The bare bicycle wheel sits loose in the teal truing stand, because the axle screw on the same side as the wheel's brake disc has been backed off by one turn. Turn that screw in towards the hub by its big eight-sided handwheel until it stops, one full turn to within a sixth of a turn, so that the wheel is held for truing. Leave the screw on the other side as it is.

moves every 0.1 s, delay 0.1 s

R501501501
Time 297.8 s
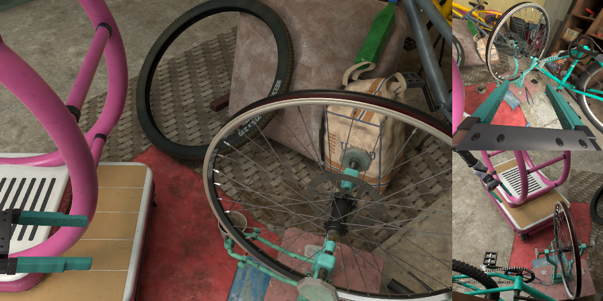C545 R448641344589539523531484406080e370526302

R503500503500499501500
R506497507500497503500
R512493514501494507500
R519489522501491510500
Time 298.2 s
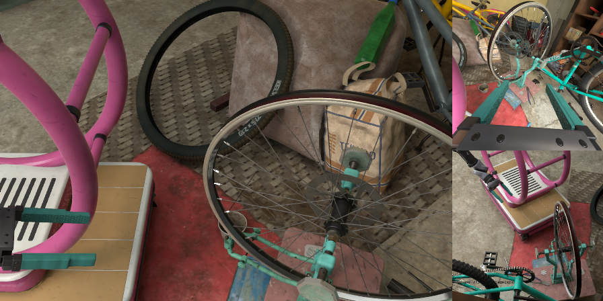C545 R450640347586543527536486408080e375522300

R523486528501488512500
R525484531501487513500
R526483532501487514500
R525482533501487514500
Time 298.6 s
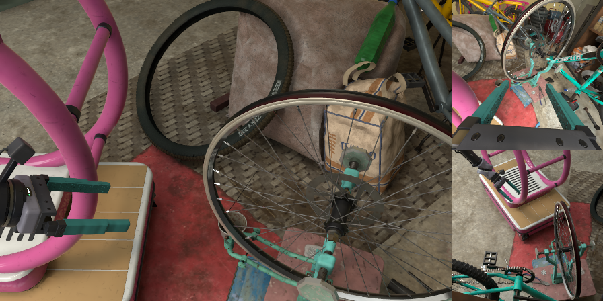C545 R459634357573556540552494415080e392512296

R526480534501487513500
R526479535500487513500e570461512
R527478536499486513500e572459519
R527477536498486513500e572457527
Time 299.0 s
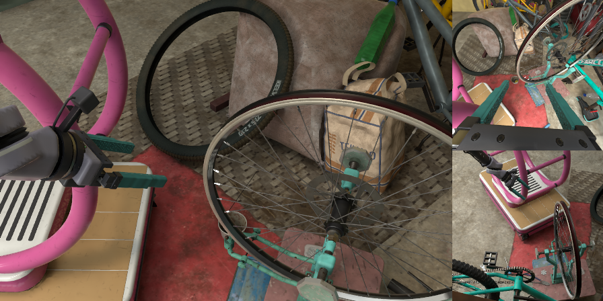C545 R470625372551568553567507426080e422496298

R528476537497487513500e568457534
R527476537497488512500e560458538
R526475537496489510500e552460541
R527475536495489509500e546460544
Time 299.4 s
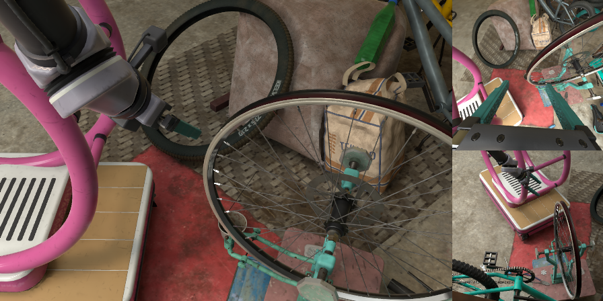C545 R483612389525578557579518441080e457474316

R527475536493489507500e542460548
R527475536492490505500
R527476536490492503500e539456567
R528478536487493500500
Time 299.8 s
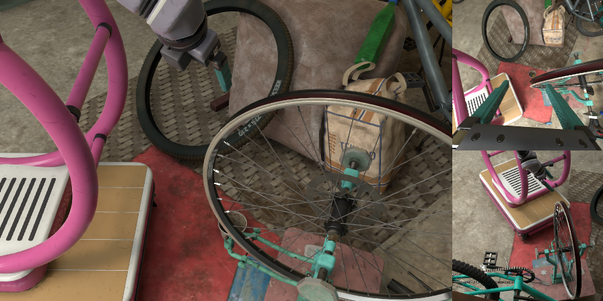C545 R493603402512585551585519450080e471461334

R525484531487495497500
R521491523489497495500
R520495517490498493500
R519498515489499493500
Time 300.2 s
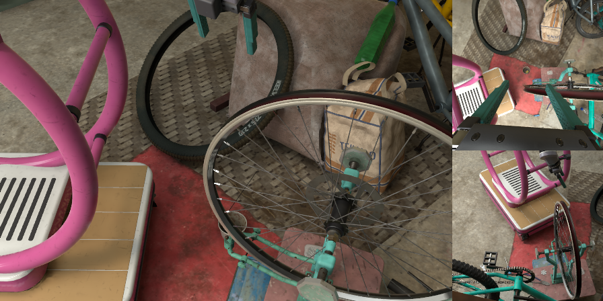C545 R502596414513592536588506453080e485444370

R519502514488499491500
R521507513487499490500
R524512511487500488500
R526518509486501487500
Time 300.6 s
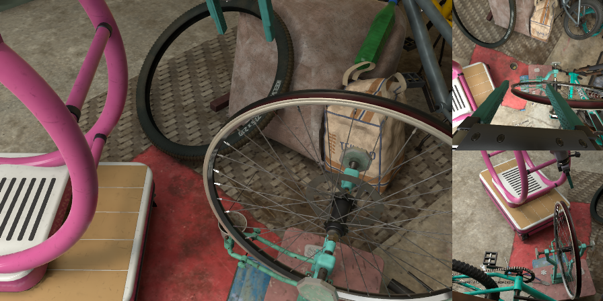C545 R512598421527594519588483456080e489442418

R529526506486501486500
R531533505486501487500e492555596
R533539503487502488500e485570597
R534543503488502489500e478580589
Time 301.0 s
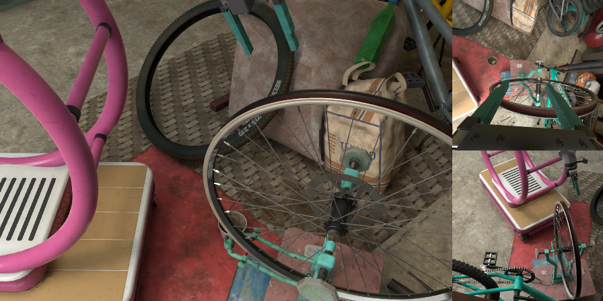C545 R523608423543590503583462460080e488456446

R534545501490501491500e475584572
R533546501492501492500e474584555
R532546500494501494500e475582540
R532547499495501496500e477578526
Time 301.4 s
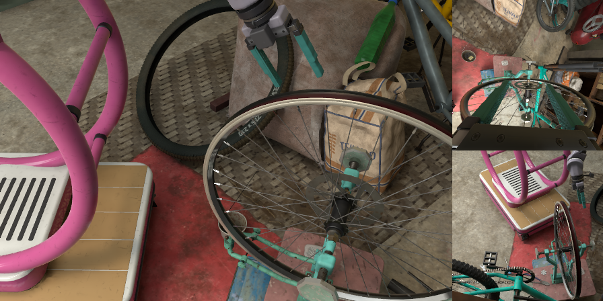C545 R539628424554583490576446465080e477497480

R532547498495500497500e480574514
R532547498496500498500e484569504
R531548498e491562493
R530547498498501500500e502549482
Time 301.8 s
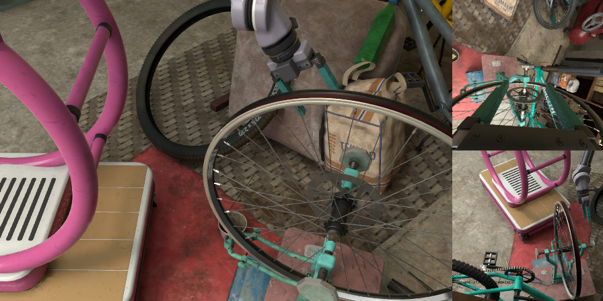C545 R552644425557581486575442468080e472519483

R527543497498501501500e511535476
R523537497e513525474
R516527497e510517480
R510517498500500501500e506510488
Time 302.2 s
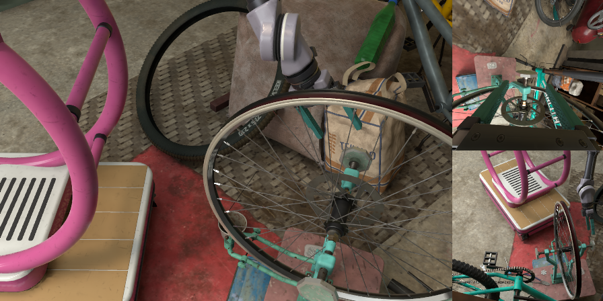C545 R564661424556581484575442468080e477537471

Re502504495
R501504499
hold
hold
hold
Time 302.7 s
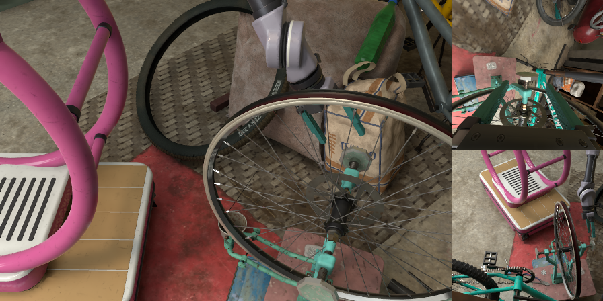C545 R565663424555582484575443468080e478538469

hold
R501503500
R501504500
hold
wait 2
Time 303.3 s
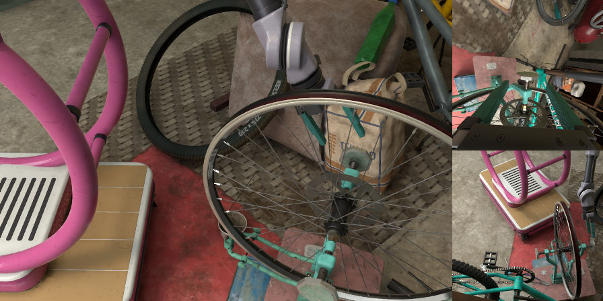C545 R565663424555582484575443468080e478538469

R503505499501500504500
R507507498503500508500
R510508498504500510500
R508510498505500512500
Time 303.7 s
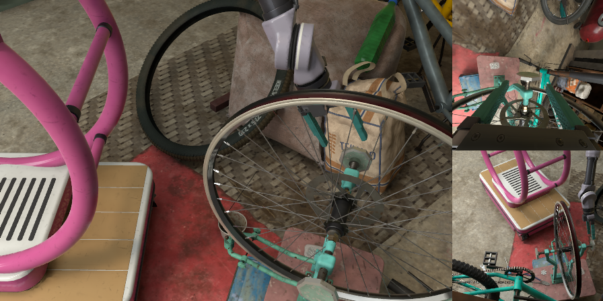C545 R566665423549586486579449467080e484534463

R507511498505500513500
R509508499505500511500
R512505500505499509500
R511504499505499509500
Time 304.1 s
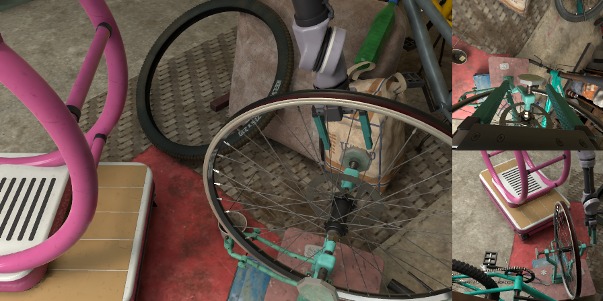C545 R569669423535593492586465464080e501524431

R511508499505500512500
R510515500506500515500
R507520498506500513500
R504523500505500508478
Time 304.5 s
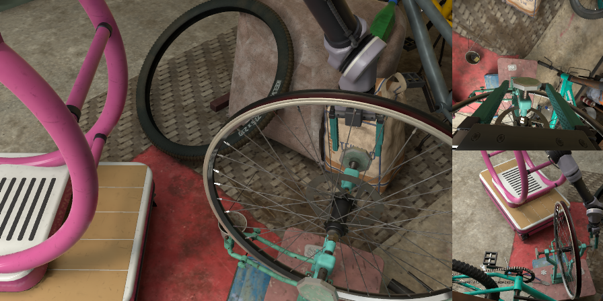C545 R574672422518598499591483462080e501538401

R502519500503500504500
R501513499
R502507502
hold
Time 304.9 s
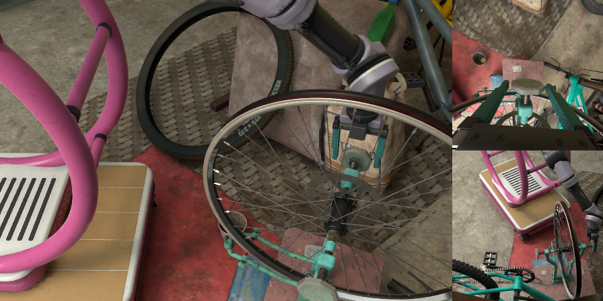C545 R574678421512599503592490461071e493555404

R502504502
hold
hold
hold
hold
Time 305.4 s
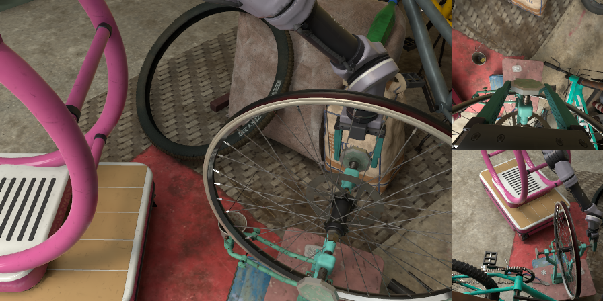C545 R574678421512599502592490461071e492556405

R502504503
hold
R502504503499500499500e500500495
R503503503498500494500
R504503503496500490500
R504503503495500486500
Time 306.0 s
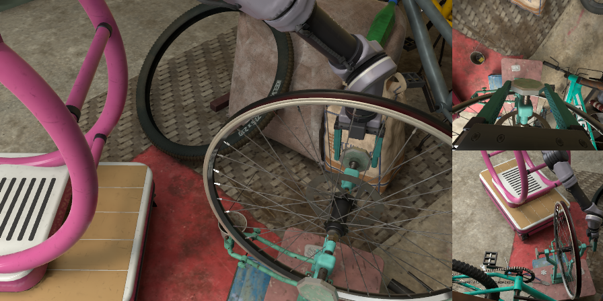C545 R574678421515599500591486461071e493554402

R503504504494499484500
R501504503495499486500
R501503503496498489500
R502503503496498490500e500490542
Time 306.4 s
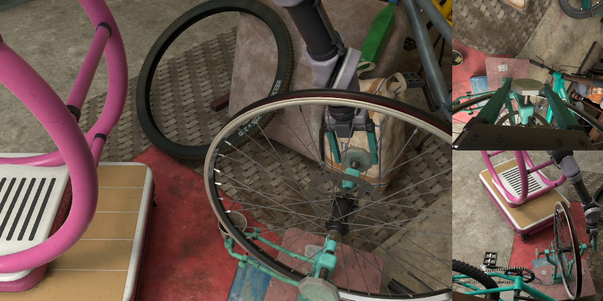C545 R575678421537592491585462463071e500539412

R503503502496499491500e496498538
R503503501496499491500e495501531
R503503500495499491500e496504515
R504503501495499489500e497507500
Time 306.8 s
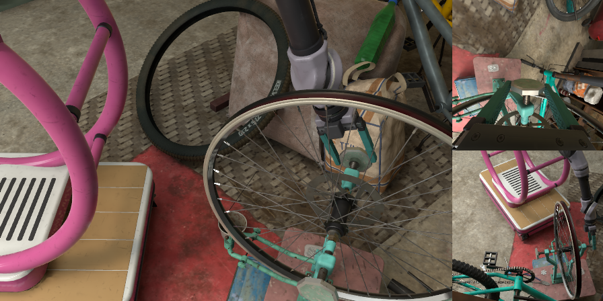C545 R574678421548586487579450465071e499538422

R505502500494499487500e496511496
R505502501493499485500
R506502501492499484500
R506501501492498483500
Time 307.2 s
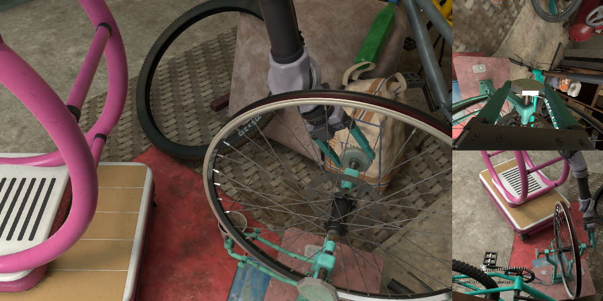C545 R575678421564574480568433470071e497543422

R506501501492498483500
R506501501493498484514
R506501501493499486500
R506500501495499490500
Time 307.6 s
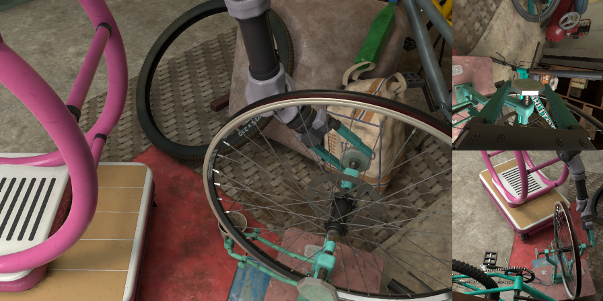C545 R575678421580553473549415478070e491554425

R503502501497499495500
hold
hold
hold
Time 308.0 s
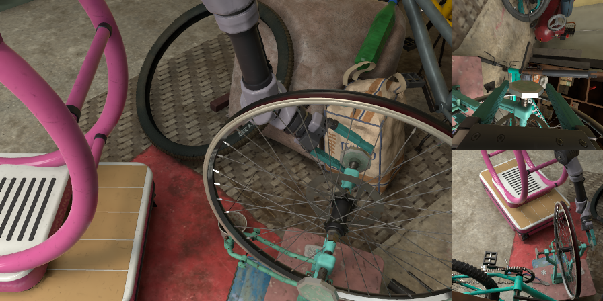C545 R576677421585544471540410483080e486561426

hold
hold
R500503500502500504500
R501505500504500510500
R501505500507500517500
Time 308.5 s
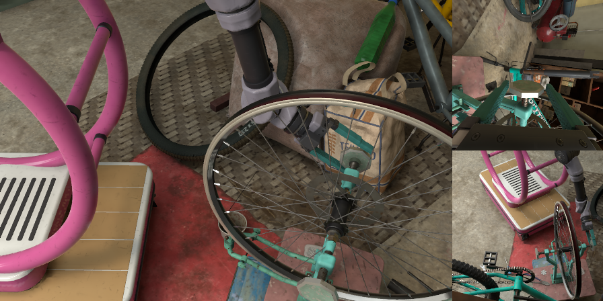C545 R576678421583548472544412481080e487560426

R500504500509500523500
R499503500510500526500
R498504501511500526500
R499503501509500520500
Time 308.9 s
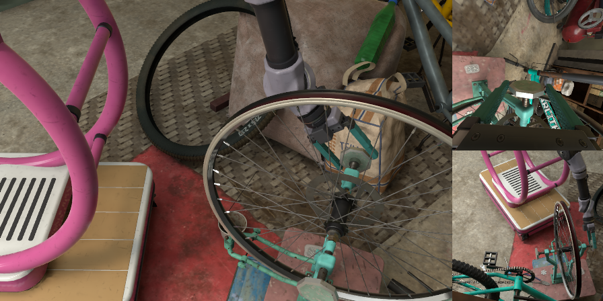C545 R576679421563575480569434471080e496545423

R499502501505500513500
R499503500503500510500e498495520
R500504500504500508500e491502534
R501502501504500507500e484510544
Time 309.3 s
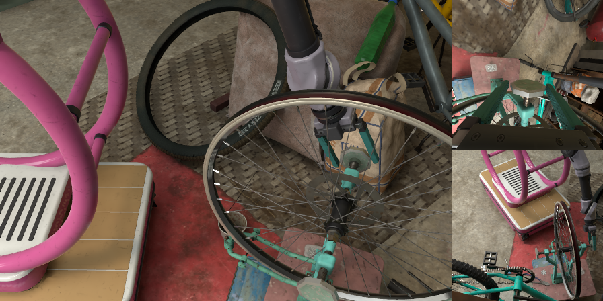C545 R575679421548587487580451466080e498540425

R502499502503500508500e484512535
R502499503503500510500
R501502500506500516500
R499504501509500521478
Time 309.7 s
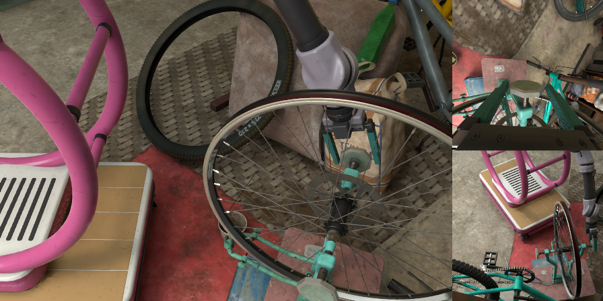C545 R575679421536593493586464464080e492545438

R498503500507500519500
R498502500505500513500
R499502500
R500503500501500502500
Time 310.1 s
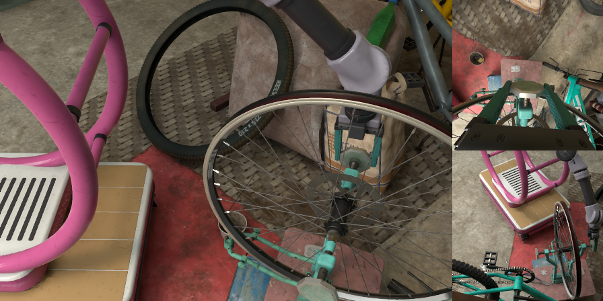C545 R574679422513599502592489462068e490557421

hold
hold
hold
hold
R502503499499500495500
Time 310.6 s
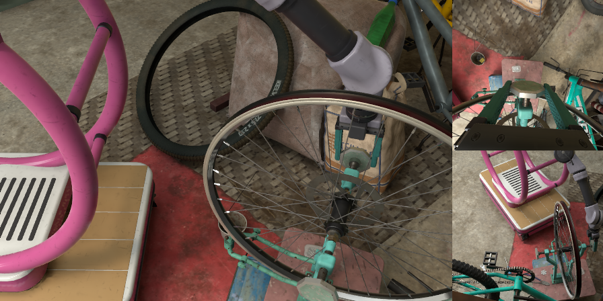C545 R574679422513599502592489462068e490558420

R502502499496500490500
R503502499494500486500
R503502499493500484500
R503502498493501483500
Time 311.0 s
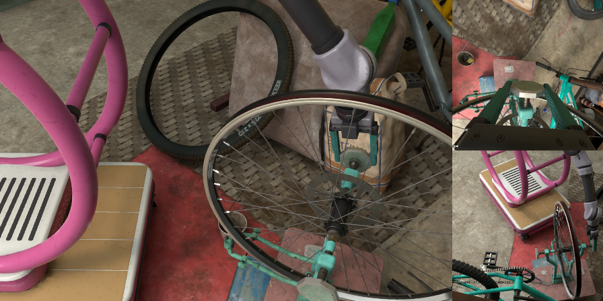C545 R575679422528596497589473463068e491550433

R502503497492501483500
R500505496493501486500e517481471
R501503497494501488500
R502502497494501488500
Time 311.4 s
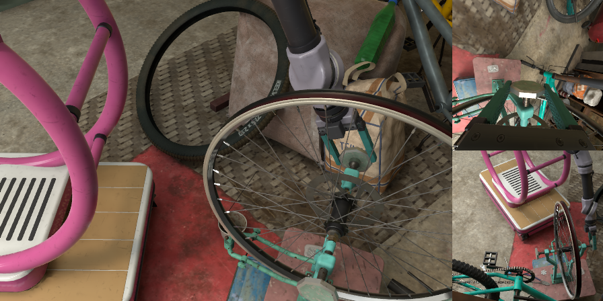C545 R575679421551585486579448467068e497540428

R502502498494501486500
R503502498493500485500
R503502498493500484500
R503501498493500483500
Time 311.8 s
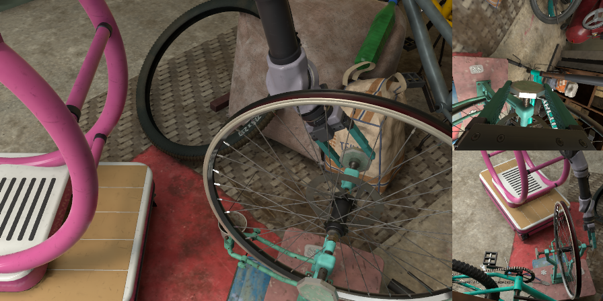C545 R575678421566572480567431472068e496543425

R503501498493500483500
R503501498493500484514
R503501498494500486500
R503501498495501489500
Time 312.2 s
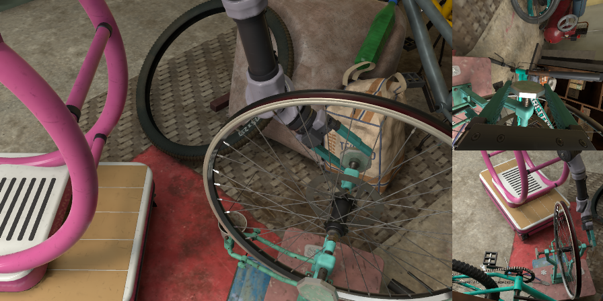C545 R575678421581552474548414480068e490554428

R503501498497501494500
hold
hold
hold
hold
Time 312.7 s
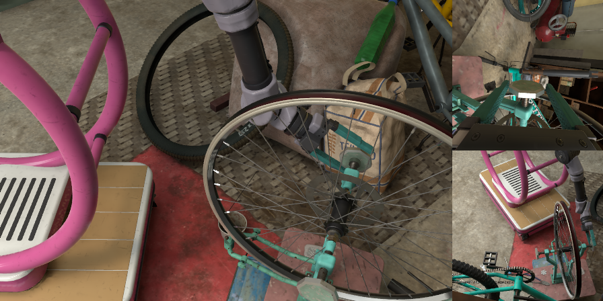C545 R576678421585544471541410482080e486561428

hold
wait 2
R500502500501500504500
R500503500504500509500
R500504501507500517500
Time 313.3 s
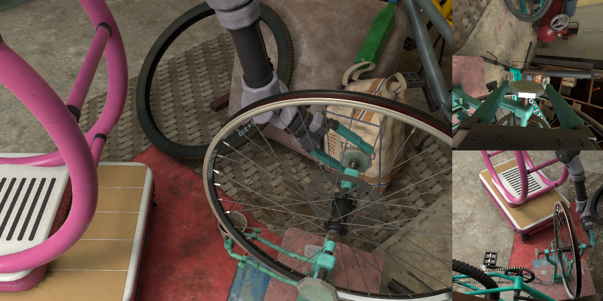C545 R576678421583548472544412481080e487560428

R500504501509500523500
R500503500511500526500
R498503500511500527500
R498503501508499521500
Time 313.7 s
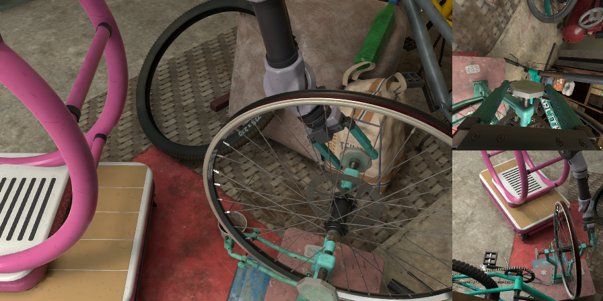C545 R575679420559579482572438469080e497542424

R499503501505500514500
R499503500504500510500e497497520
R500503502505500508500e489505532
R502501502504500508500e484512537
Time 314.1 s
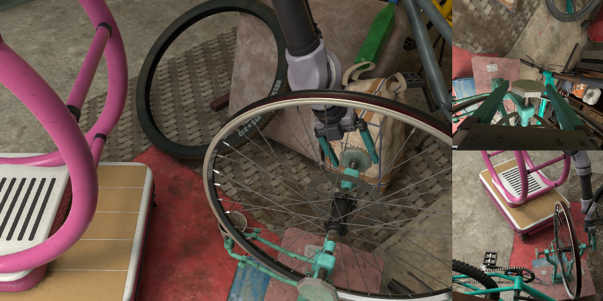C545 R575679421547588488581452466080e497540428

R502499503503500509500e486513526
R501501501505500514500e493514502
R500503501509500520478
R499503500508500520500
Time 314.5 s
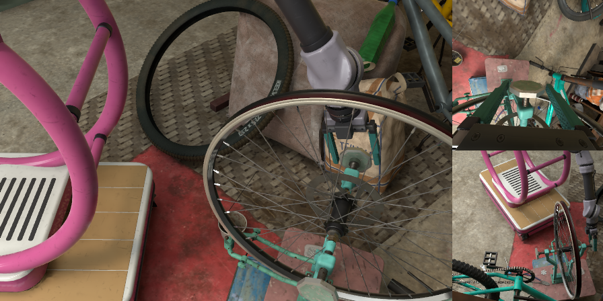C545 R575679421531595495588470463080e492546437

R498503499506500516500
R498502500503500509500
hold
R501502503501500501500
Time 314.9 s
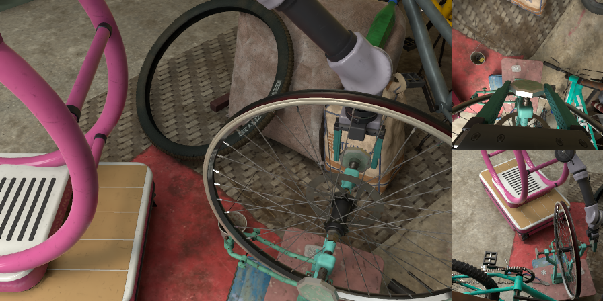C545 R574679421513599502592489462072e490557421

hold
R501502502
hold
hold
R502502501499500495500
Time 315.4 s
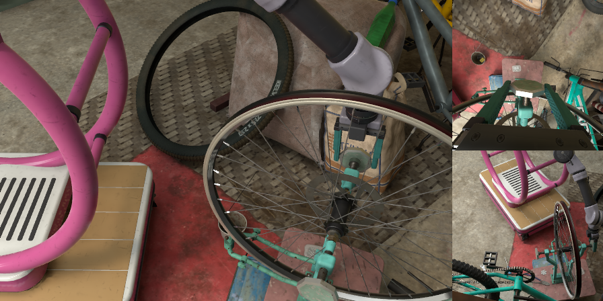C545 R574679421512599502592490462072e490558419

R503502501497500490500
R503502502494500486500
R503501501493500484500
R503502501493500483500
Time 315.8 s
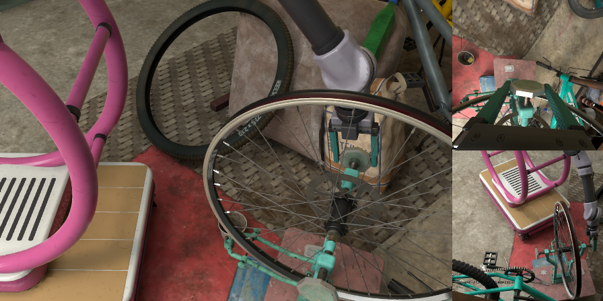C545 R574679421530595495588470463072e492547436

R502503499493500483500
R500504498493500486500
R501503499494500489500
R502502499495500489500
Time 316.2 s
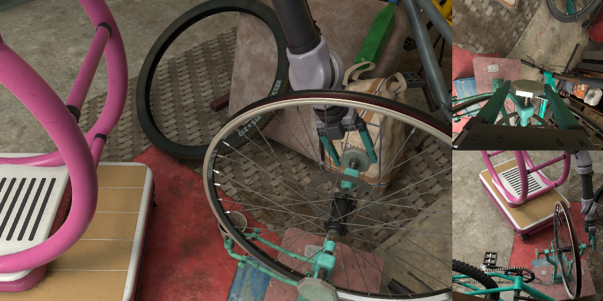C545 R575679421549586487580450467072e496541432

R502502500495500487500
R503502500494500485500
R503502500493501484500
R504502500493500483500
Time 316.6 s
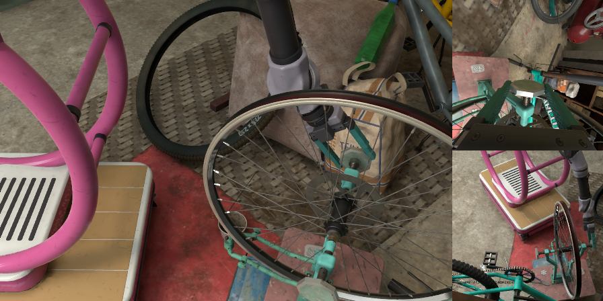C545 R575678421565573480568432472071e497543424

R504501500493500483500
R504501500493500484514
R504501500494500485500
R504501500495500488500
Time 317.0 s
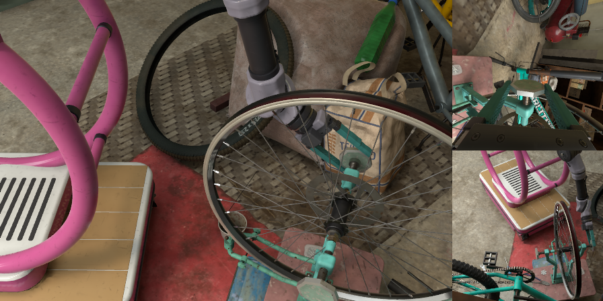C545 R575678421581553473549415479071e491553427

R502502500496500493500
hold
hold
hold
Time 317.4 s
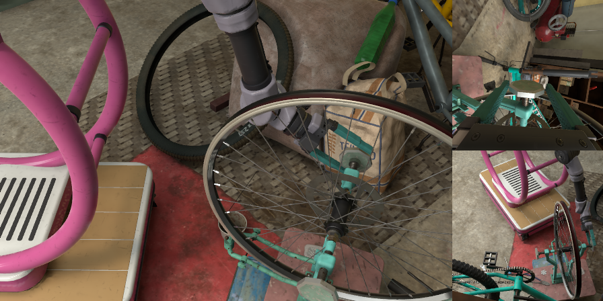C545 R576678421585544471541410483080e486561428

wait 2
R501502500502500505500
R501503501504500510500
R501503501507500517500
R499505500509500523500
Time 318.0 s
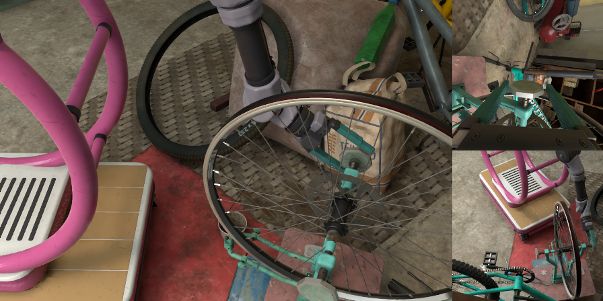C545 R576678421582550473546414480080e489557427

R499503500511500526500
R498504500511500526500
R499502501508500520500
R499503501505500514500
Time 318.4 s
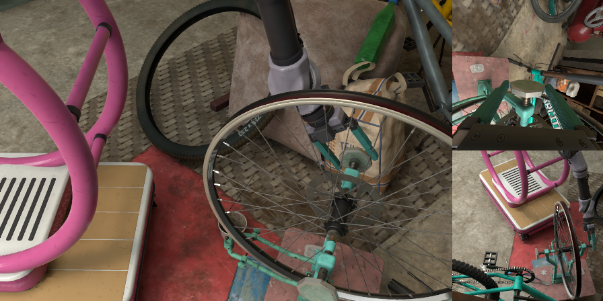C545 R575679421559578482572438469080e497542423

R499503501504500510500e497496520
R500503502505499508500e490505533
R502501502504500509500e485511538
R502500503504500510500e487512525
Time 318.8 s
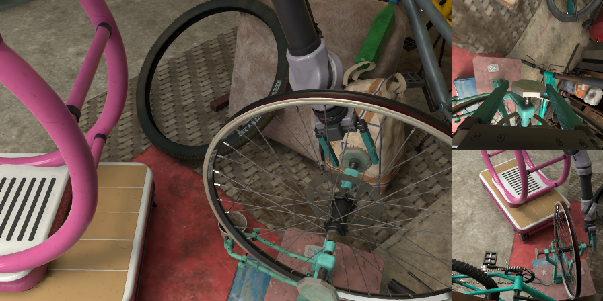C545 R575680421546588489582453466080e496541431

R500501501506500515500e493514501
R500502500508500520478e497522475
R499502500507500520500
R498503499506500515500
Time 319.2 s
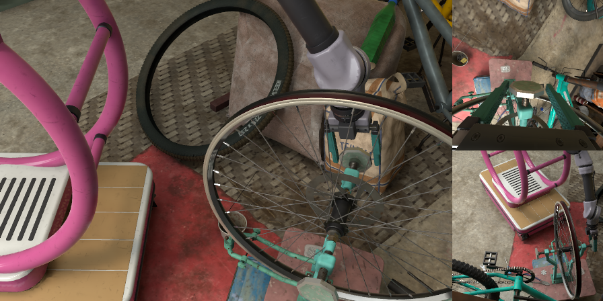C545 R575679421526597497589475463080e492549433

R498503500504500508500
hold
R500503501
hold
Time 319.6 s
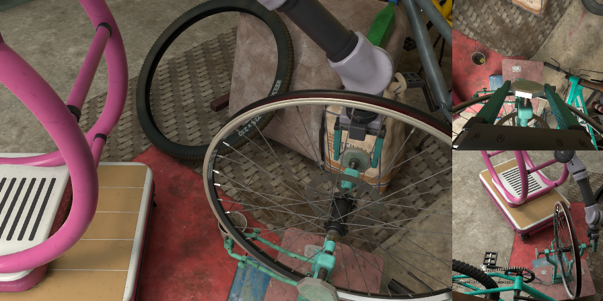C545 R574679421512599502592490462072e490557420

hold
hold
R501503500498500496500
R502503500496500491500
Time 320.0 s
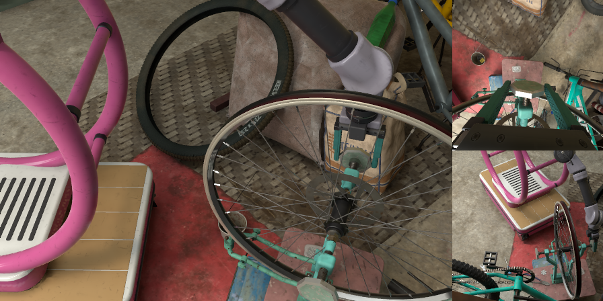C545 R574679421515599502592487462072e491555423

R502502500494500486500
R502502500493500484500
R503502499493500483500
R501503497493500483500
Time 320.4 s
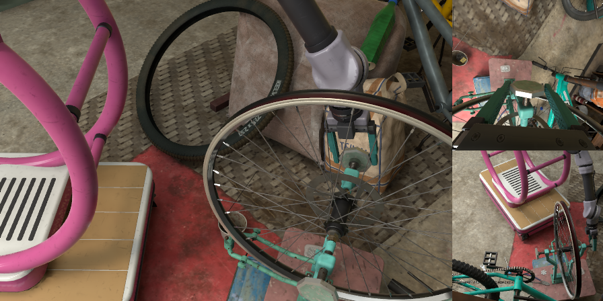C545 R575679421536593493586464464072e493545437

R500504497493501485500
R501503497493501487500
R502503498494501487500
R502502498493501485500
